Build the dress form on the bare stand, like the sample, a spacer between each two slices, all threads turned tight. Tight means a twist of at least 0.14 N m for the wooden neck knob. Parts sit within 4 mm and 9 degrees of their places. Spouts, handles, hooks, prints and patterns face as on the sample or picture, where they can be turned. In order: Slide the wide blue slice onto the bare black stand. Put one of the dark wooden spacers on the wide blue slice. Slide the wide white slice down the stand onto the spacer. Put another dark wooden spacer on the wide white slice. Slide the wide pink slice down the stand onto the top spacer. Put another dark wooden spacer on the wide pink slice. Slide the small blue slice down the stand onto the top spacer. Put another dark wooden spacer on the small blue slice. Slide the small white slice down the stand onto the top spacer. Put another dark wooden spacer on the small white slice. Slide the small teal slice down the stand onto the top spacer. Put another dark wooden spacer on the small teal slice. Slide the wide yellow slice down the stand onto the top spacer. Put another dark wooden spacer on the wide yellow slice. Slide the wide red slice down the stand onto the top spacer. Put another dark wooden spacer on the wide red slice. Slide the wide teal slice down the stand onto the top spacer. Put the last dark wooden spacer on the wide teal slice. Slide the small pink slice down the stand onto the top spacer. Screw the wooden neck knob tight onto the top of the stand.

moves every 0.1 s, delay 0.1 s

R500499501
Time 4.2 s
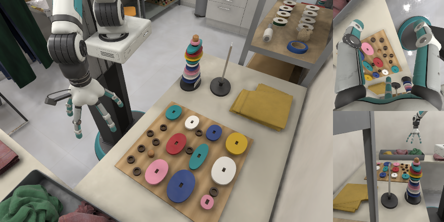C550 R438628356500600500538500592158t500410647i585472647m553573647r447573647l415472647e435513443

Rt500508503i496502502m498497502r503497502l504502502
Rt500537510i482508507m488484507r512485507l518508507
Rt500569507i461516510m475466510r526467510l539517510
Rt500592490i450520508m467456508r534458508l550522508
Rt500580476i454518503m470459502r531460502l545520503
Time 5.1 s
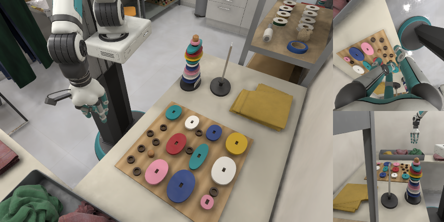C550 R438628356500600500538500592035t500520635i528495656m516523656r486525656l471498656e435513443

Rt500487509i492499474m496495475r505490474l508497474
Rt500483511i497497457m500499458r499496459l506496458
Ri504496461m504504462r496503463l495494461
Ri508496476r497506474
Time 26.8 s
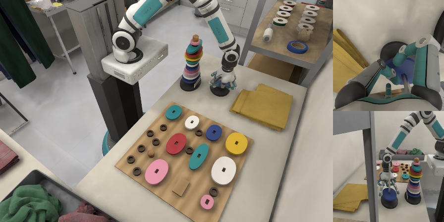C550 R579695459503600509527491596149t500528600i526492608m565588635r435589635l474492608e510555462

R498494498
R497487496
R495480493
R491476489
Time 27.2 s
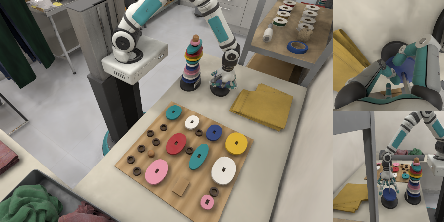C550 R578693458503600509527491596149t500528600i526492608m565588635r436589635l474492608e509554462

R481473482
R472472475
R464476472
R461481470
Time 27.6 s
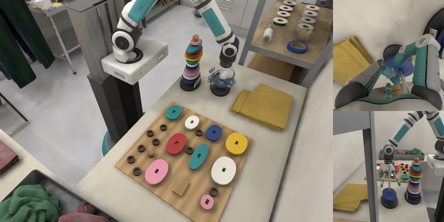C550 R571681451503600509527490596149t500528600i526492608m565588635r436589635l474492608e498546459

R459486469501503500500
R458489468502508500500
R457491468502512500500
R457492468503515499500
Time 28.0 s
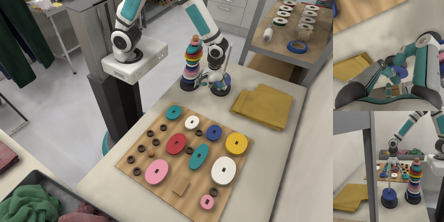C550 R553675437504599511532488594149t500528600i526492608m565588635r436589635l474492608e484539456

R457494468504517498500
R456495468504518498500
R456497468504518499500
R456499469503517498500
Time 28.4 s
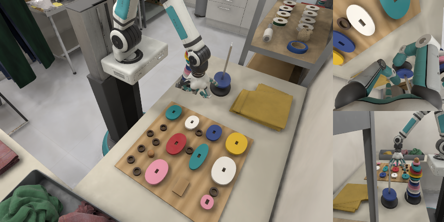C550 R534672423511598515554482582149t500528600i526492608m565588635r436589635l474492608e472535454

R455500470503517498500
R454501471503518498500
R454504472502518497500
R453506473502517497500
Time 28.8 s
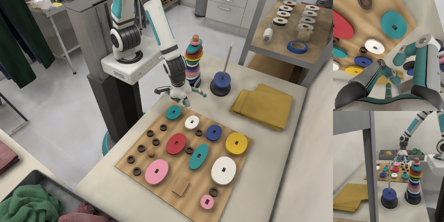C550 R515672410519597516573475563149t500528600i526492608m565588635r436589635l474492608e463534452

R453507475502517497500
R453509477502517497500
R453512478502517496500
R453515479502518496500
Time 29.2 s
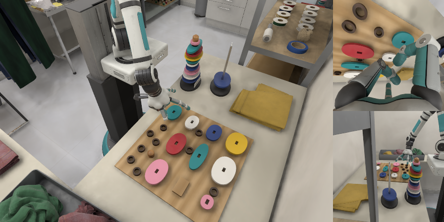C550 R494675399529595513585468541149t500528600i526492608m565588635r436589635l474492608e457534448

R454520480501517497500
R458524482501515498500
R467526487500511498500
R477526491500506499500
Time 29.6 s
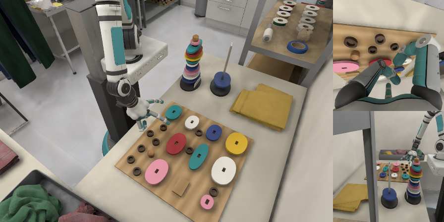C550 R475684390537592508591462517149t500528600i526492608m565588635r436589635l474492608e450538436

R487522496
R495516499499501501500
R499508500
R500502500500500500500
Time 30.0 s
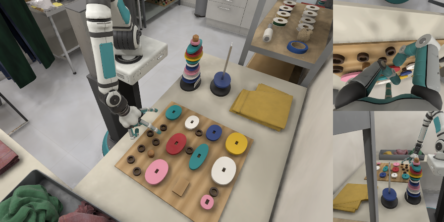C550 R468693387539592505591461512149t500528600i526492608m565588635r436589635l474492608e447543426

hold
hold
hold
hold
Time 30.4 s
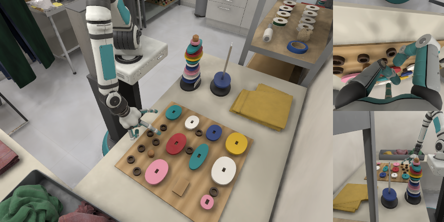C550 R468694387539592505591461512149t500528600i526492608m565588635r436589635l474492608e446543425

R501499501
R502500502
hold
hold
hold
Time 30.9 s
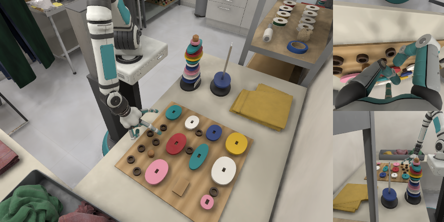C550 R468694388539592505591461512149t500528600i526492608m565588635r436589635l474492608e447543425

Rm493491508r507491507
R500499500m490487509r510487509
Rm490487509r510487509
Rm490486508r510486507
Rm490486506r510486506
